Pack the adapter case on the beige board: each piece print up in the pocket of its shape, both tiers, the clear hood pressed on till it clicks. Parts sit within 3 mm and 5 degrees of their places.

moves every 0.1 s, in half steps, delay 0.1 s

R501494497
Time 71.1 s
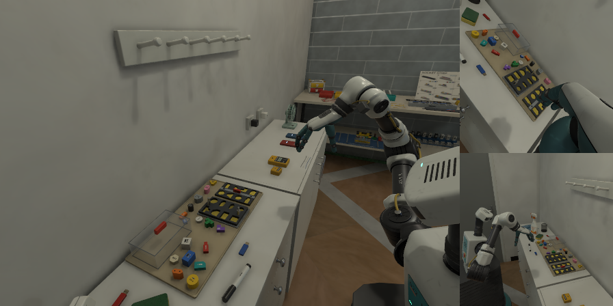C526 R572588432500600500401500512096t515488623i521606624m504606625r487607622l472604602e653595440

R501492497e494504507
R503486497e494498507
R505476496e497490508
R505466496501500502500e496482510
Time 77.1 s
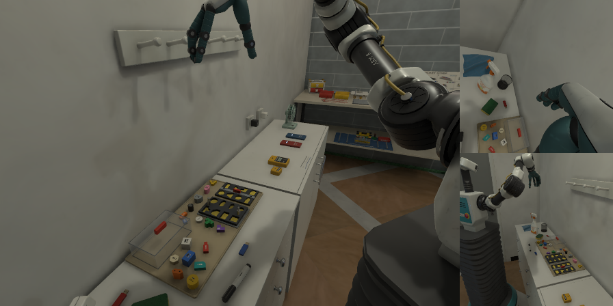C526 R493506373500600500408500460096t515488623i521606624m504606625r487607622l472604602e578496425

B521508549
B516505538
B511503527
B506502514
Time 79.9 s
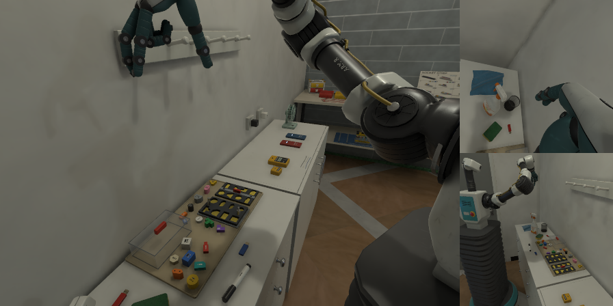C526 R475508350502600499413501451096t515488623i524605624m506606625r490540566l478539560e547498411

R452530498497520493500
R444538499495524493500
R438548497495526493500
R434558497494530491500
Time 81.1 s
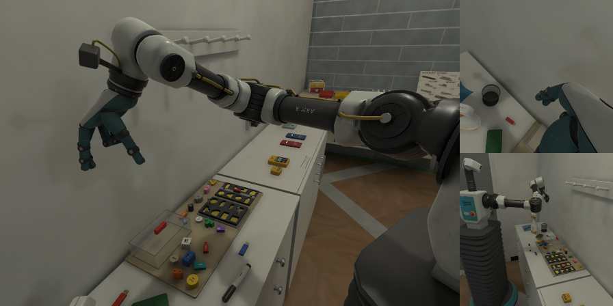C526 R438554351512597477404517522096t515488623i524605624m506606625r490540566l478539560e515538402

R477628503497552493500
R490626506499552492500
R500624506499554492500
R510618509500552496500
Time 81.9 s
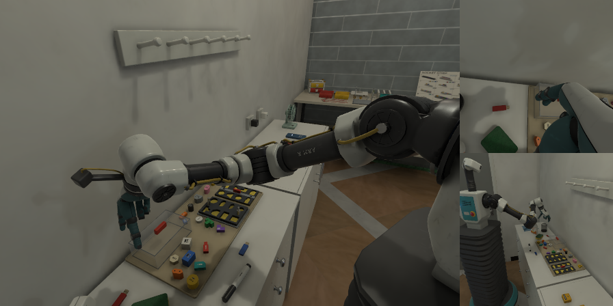C526 R437604354500595469445526579096t515488623i524605624m506606625r490540566l478539560e518577388

R533570506506532498500
R530556505506528498500
R528544504504522498500
R522534502504516498500
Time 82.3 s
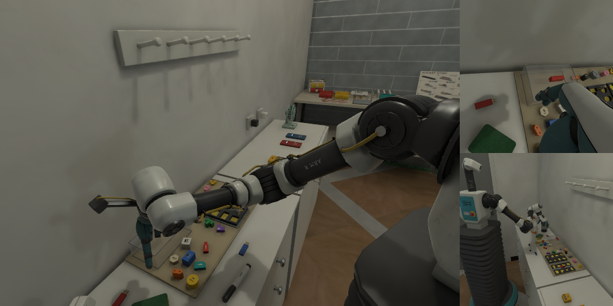C526 R443619356495596473464524590096t515488623i524605624m506606625r490540566l478539560e524589382

R516522502502512499500
hold
R504500498
hold
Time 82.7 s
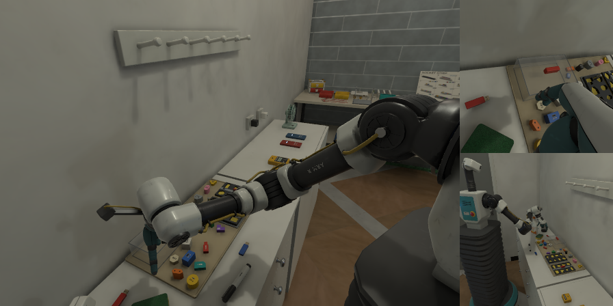C526 R446623356494596474471523593096t515488623i524605624m506606625r490540566l478539560e527592380

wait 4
R501494497
hold
R501494497
hold
hold
R501486497t500503501i500496501m500496500
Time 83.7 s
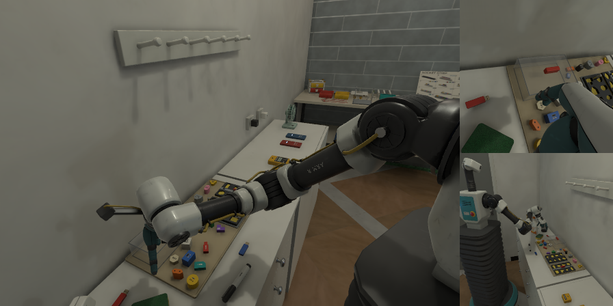C526 R446623356494596474471523593096t515488623i524605624m506606625r490540566l478539560e527592380

R501476497t500512501i500485501m500488500
R501480497m500488500
Rt500512500i500489500m500488500
Rt500511500i500489500m500488500
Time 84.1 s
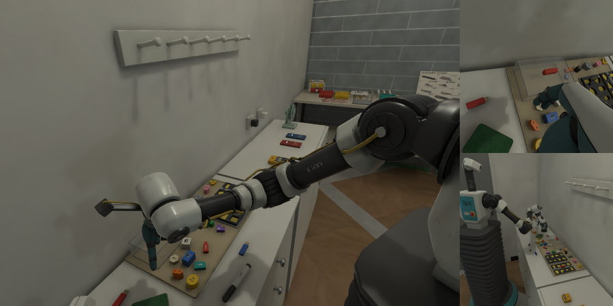C526 R446620356494596474471523593081t515498625i524592626m506596625r490540566l478539560e526591381

Rt500513500i500489500m500488500
Rt500513500i500489500m500488500
R502496499t500511500i500495500m500489500
Rt500504500i500495500m500495500 B499499499
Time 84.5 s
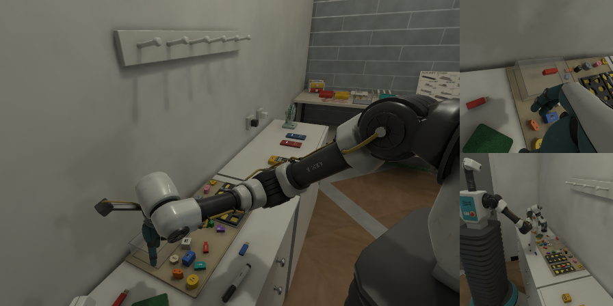C526 R446620356494596474471523593053t515513624i524579626m506581625r490540566l478539560e526591381

Rt500502500i500496500m500496500 B496495496
Rt500503500 B491490491
R503498503t500506499i499497499m500496499r500500499 B487485487
Rt501518496i499491498m500491497r500500497l501500498 B483481483
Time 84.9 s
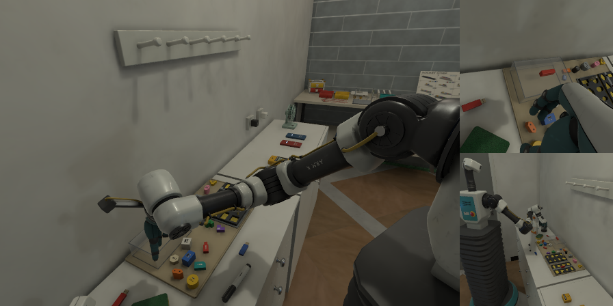C526 R447620360494597475472522593041t515518624i524574626m506574625r490540566l478539560e527591385

Rt500501500i500501500m501500500r500500499l501500500 B480477480
Rt500495501m500503501r500500501 B478474478
B475472475
Ri500501500 B474471474
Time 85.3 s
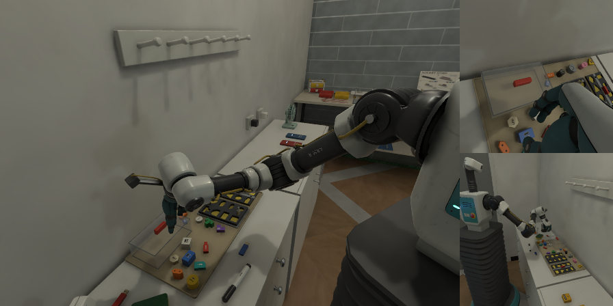C526 R453620382492597475478523595033t515524624i524572625m507571625r490540565l479539559e535590402

B473470473
B473470473
B473470473
B475471474
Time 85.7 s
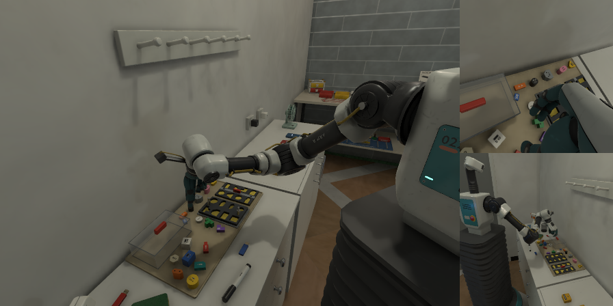C526 R464620410490596476485523596038t515521624i524573625m506573625r490540566l479539560e546591423

B477474477
B479477480
R500496494502500499500 B483481483
B487485486
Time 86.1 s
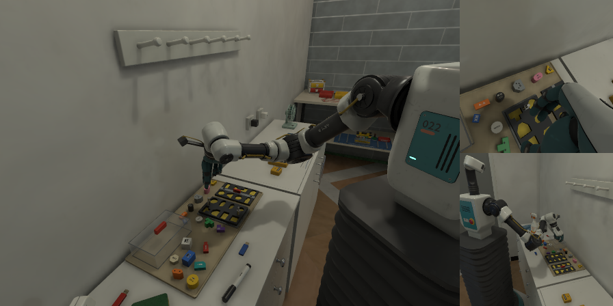C526 R475620435488596476492523597038t515520624i524573625m506573625r490540566l479539560e558591441

B491489490
B495494495
hold
hold
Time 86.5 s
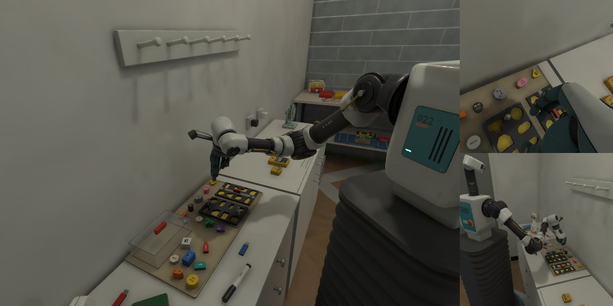C526 R480620445488597477495523597038t515520624i524573625m506573625r490540566l479539560e563591448

hold
hold
hold
hold
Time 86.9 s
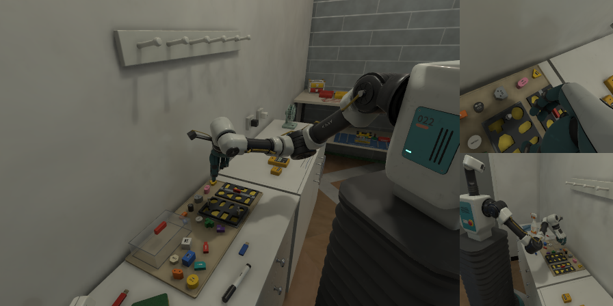C526 R480620444488597477496522597038t515520624i524573625m506573625r490540566l479539560e563591448

hold
hold
hold
R499496492503482501500
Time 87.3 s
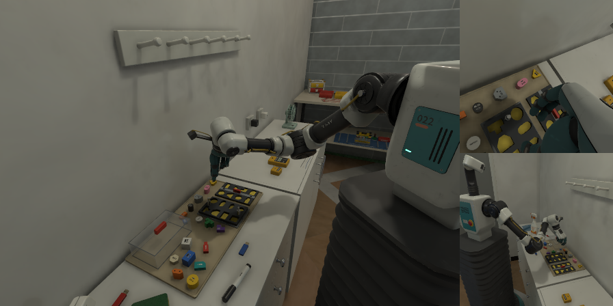C526 R480620445488597477496522597038t515520624i524573625m506573625r490540566l479539560e563591448

R497498486503462501500
R495506483505448502500
R494518481505442502500
R494524479507440501500
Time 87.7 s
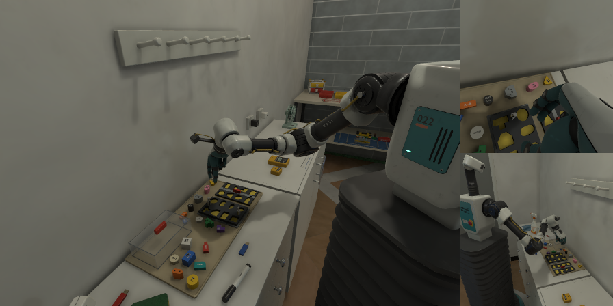C526 R479621443493597477468520593038t515520624i524573625m506573625r490540566l479539560e566590451

R493526477508438503500
R492526475506438504500
R495526476506438504500
R495526478507440506500
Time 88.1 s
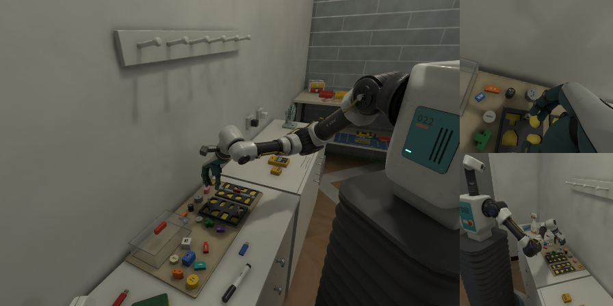C526 R478627438501598481431515571038t515520624i524573625m506573625r490540566l479539560e571590454

R495526478505440507500
R493526477505438507500
R494526479505438507500
R495528478505438507500
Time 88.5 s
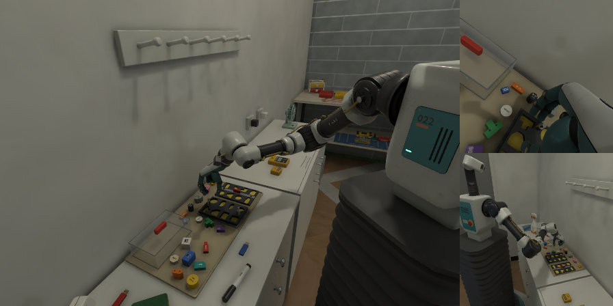C526 R477633434504599487406509534038t515520624i524573625m506573625r490540566l479539560e575588457

R495526478505438507500
R495526478505440507500
R495526478505440507500
R495526478503438507500
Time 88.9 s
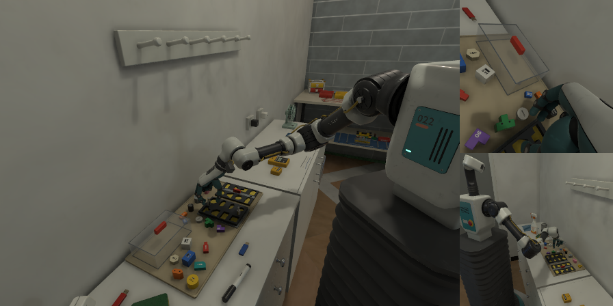C526 R476640430505600492401504491038t515520624i524573625m506573625r490540566l479539560e576587457

R495524476503438507500
R495526478505438507500
R495526478505438507500
R495526478504438505500
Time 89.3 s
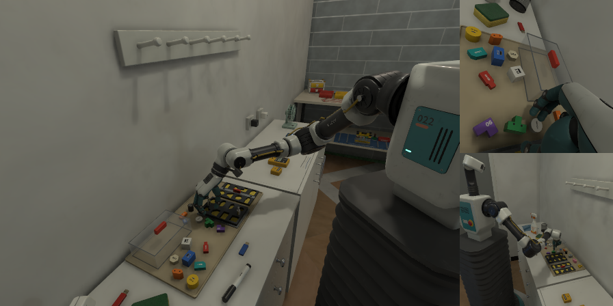C526 R475646426503600497414501448038t515520624i524573625m506573625r490540566l479539560e573589454

R496522480504442505500
R498512486502462506500
hold
hold
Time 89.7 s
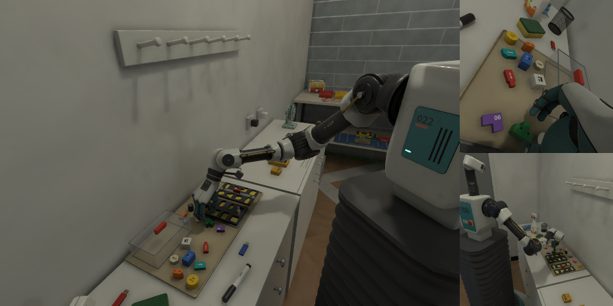C526 R474650423500600499436499423038t515520624i524573625m506573625r490540566l479539560e567592449

R502496499
hold
hold
R496512495502510499500
R494526491502520499500
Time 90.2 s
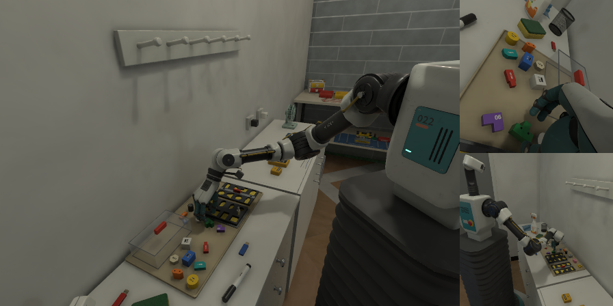C526 R474650423499600499436499423038t515520624i524573625m506573625r490540566l479539560e567592449

R496532491502516499500
R500526496502508499500
R501514497
hold
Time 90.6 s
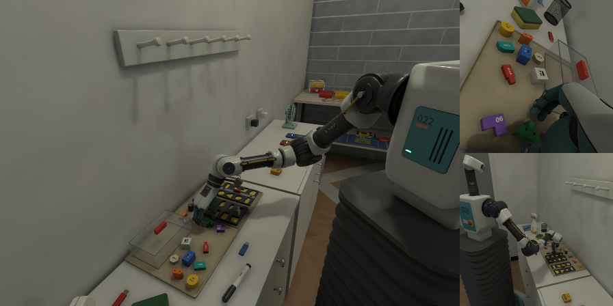C526 R473656422500600500428500430038t515520624i524573625m506573625r490540566l479539560e567596444

hold
hold
Rt500505500i500496500m500495500
hold
Rt500505500i500496500m500495500
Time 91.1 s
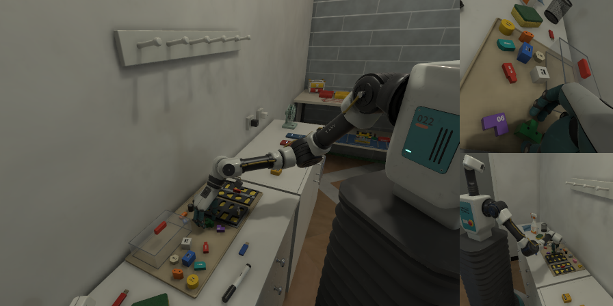C526 R473657422500600500428501430036t515521624i524572625m506572625r490540566l479539560e568597444

Rt500504500i500496500m500495500
Rt500504500i500496500m500495500
Rt499499500i500496500m501500500
Ri500495500m500501500
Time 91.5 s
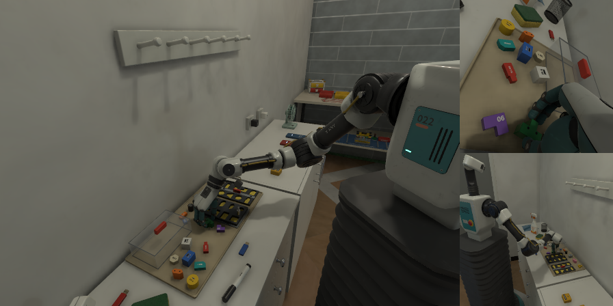C526 R473657422500600500428501430026t516526625i524567625m506566626r490540566l479539560e568597444

Rt500506499i500499500m500497499r500500499
Rt501513497i499498499m500494498r500500497l500500498
Rt502511498i499499499m500496499
R501492497500490500500i499497499m500495499r500500497l501500497
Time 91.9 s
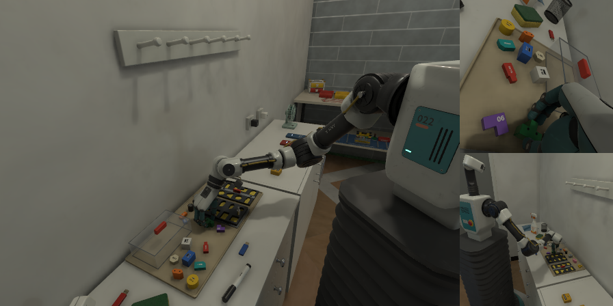C526 R473657422500600500428501430024t515526624i524566626m506566625r490540565l479539559e568597444

R501480493500472500500t501510498i500495499m500495498r500500497
R501476487498454501500m500494498r500500497l501500498
R501482482498442501500r500500497l500500498
R501490482498436501500t500511497r500500497l500500498
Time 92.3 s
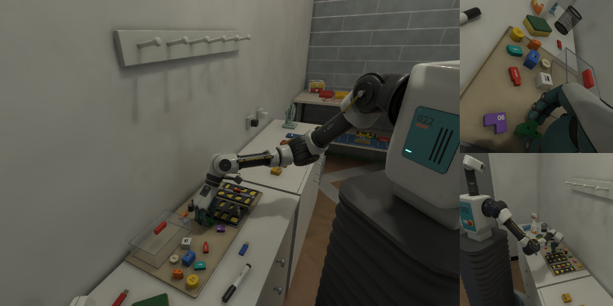C526 R473654421500600500442500419024t516527624i524566625m507566625r490540561l479539556e564595444

R501492482499434498500t501512497m499494498l500500498
R501496482499438498500t501513496i499494498m499493497r500501498l500501498
R502502484500444500500t501514496l500501498
R504506488498460501500r499501498
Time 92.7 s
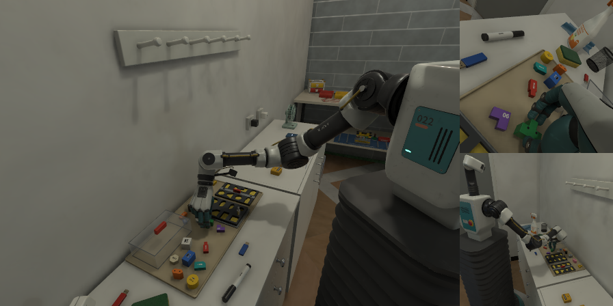C526 R473653418501600499484499401023t516528624i524566625m506565625r491540558l479540553e552594436

R503502492500480500500r499501499l500501499
Rl500501499
Rr500502499
R502496499500500500500
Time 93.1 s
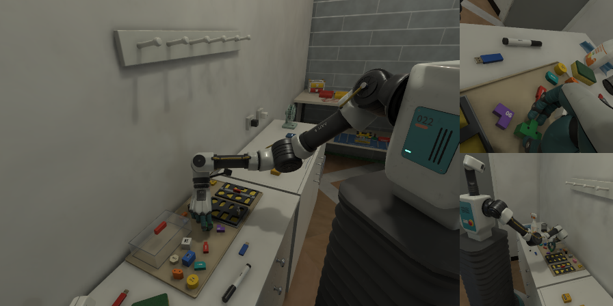C526 R473655416501600499503499400023t516528624i524566625m506565625r490541557l478541552e546593431

hold
hold
hold
R504496498
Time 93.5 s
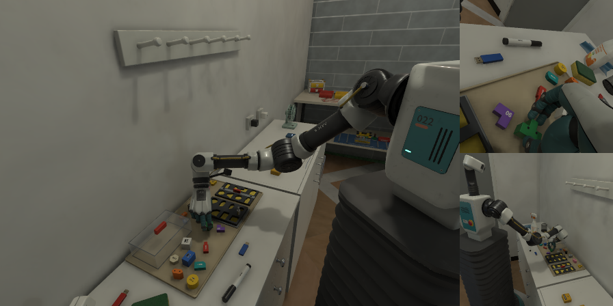C526 R473655416501600499503499400023t516528624i524566625m506565625r490543556l478542551e546593430

R504498498
R504502500498500501500
R503504501
R503506501
R501504497
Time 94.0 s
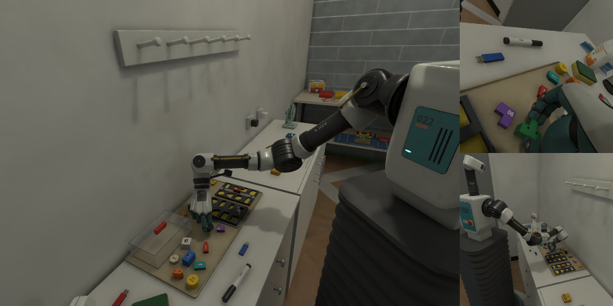C526 R473656417501600498503498400023t516528624i524566625m506565625r490543556l478542551e546593431

hold
hold
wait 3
R504496500
hold
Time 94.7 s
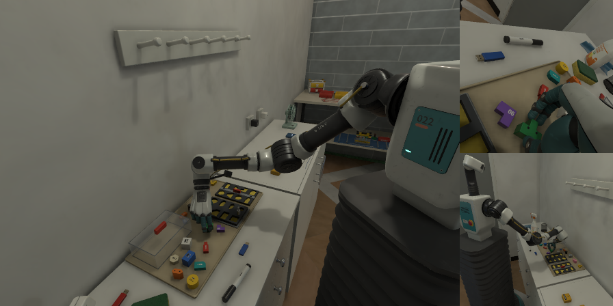C526 R473657416500600498503498400023t516528624i524566625m506565625r490543556l478542551e546593430

hold
hold
Rt500507499i499497499m500496499
Rt501500500i500499500m500499500
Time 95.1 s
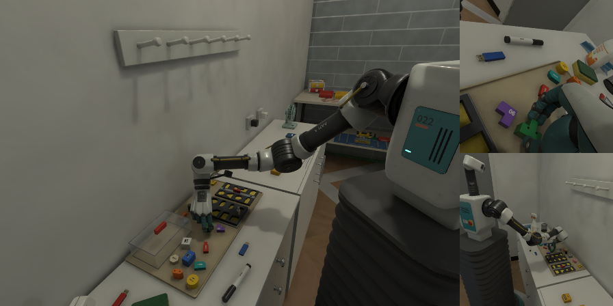C526 R473657417500600498503498400023t516528624i524566625m506565625r490543556l478542551e546593430

Rt500498500i500502500m500502500
Rt500496500i500504500m500504500
Rt499495500i500507500m500508500r500499502l500499501
Rm500506500r500499504l500499504
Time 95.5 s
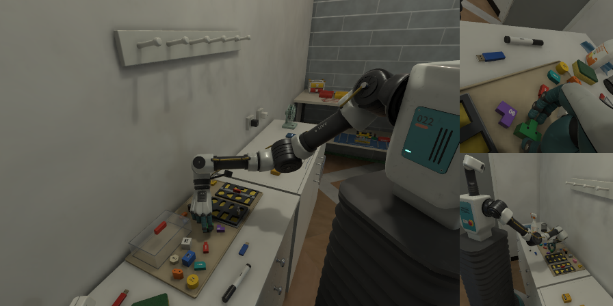C526 R473657417500600498503498400030t516524624i524569625m506568625r490543556l478542551e546593430

Ri500503500l500499503
Rr500499506l501499505
Rr500499505
Rr500499505l501499504
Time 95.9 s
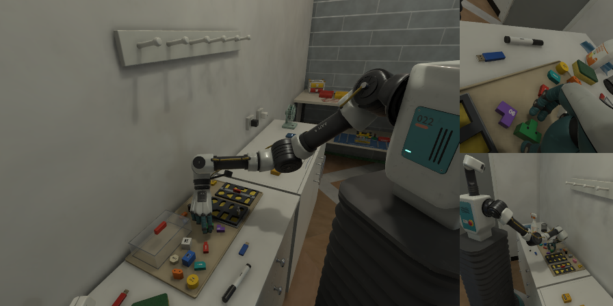C526 R473657417500600498503498400038t515521624i524573625m506573625r490541562l479540556e546593430

R502488499500510500500r500500502l500500502
R502472499500524500500r500500501l500500502
R504468500500540500500l500500501
R504480500500554500500
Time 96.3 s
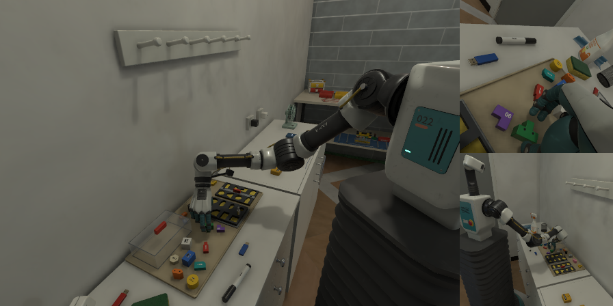C526 R473654417500600498491498400038t515520624i524573625m506573625r490540566l479539559e549593433

R504492498500562500500
R503494497501564502500
R501494497501564502500
R501496497500562500500
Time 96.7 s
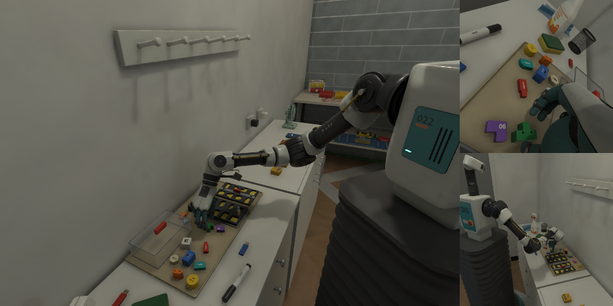C526 R474652417499600499450499413038t515520624i524573625m506573625r490540566l479539560e561595442

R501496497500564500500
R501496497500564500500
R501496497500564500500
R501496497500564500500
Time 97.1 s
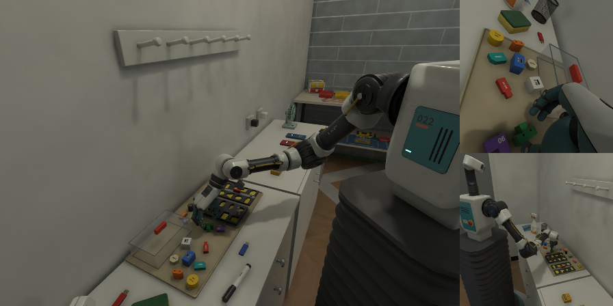C526 R474652417499600499417499445038t515520624i524573625m506573625r490540566l479539560e571598443

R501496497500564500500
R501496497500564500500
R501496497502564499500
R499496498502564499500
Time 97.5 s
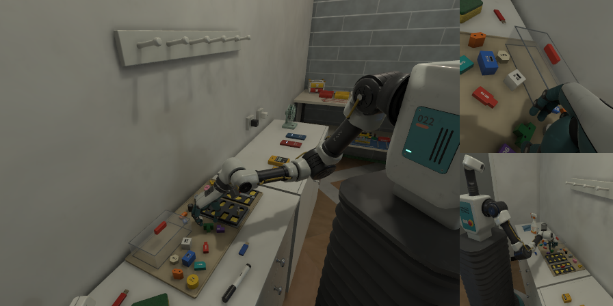C526 R474651417499600499401499487038t515520624i524573625m506573625r490540566l479539560e577605436

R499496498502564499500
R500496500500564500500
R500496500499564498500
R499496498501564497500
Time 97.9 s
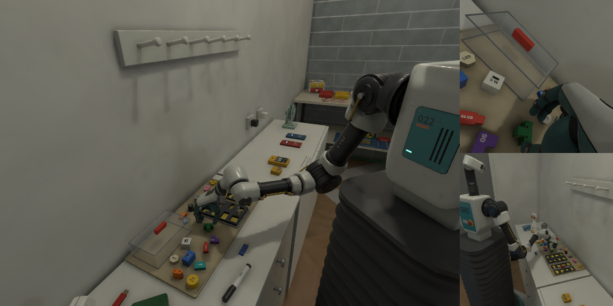C526 R474651417499600499406499533038t515520624i524573625m506573625r490540566l479539560e577610423

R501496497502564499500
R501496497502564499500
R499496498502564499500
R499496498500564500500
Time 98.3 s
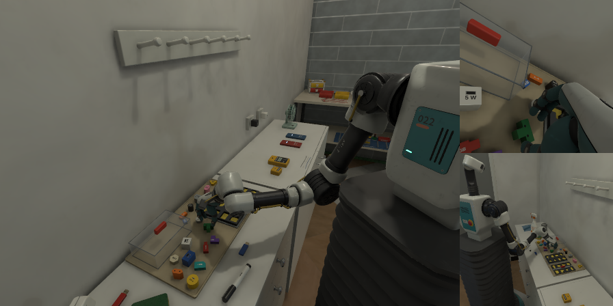C526 R474651417499600500430500572038t515520624i524573625m506573625r490540566l479539560e572612410

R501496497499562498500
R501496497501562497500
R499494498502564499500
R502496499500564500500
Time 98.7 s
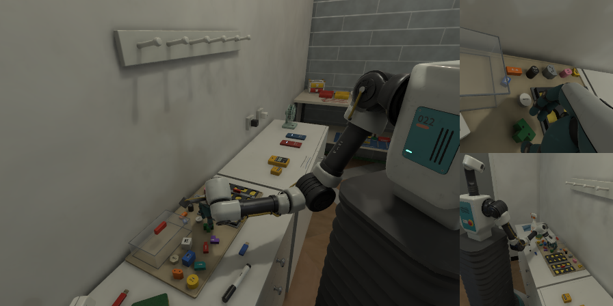C526 R474650417500600500469500595038t515520624i524573625m506573625r490540566l479539560e563610401

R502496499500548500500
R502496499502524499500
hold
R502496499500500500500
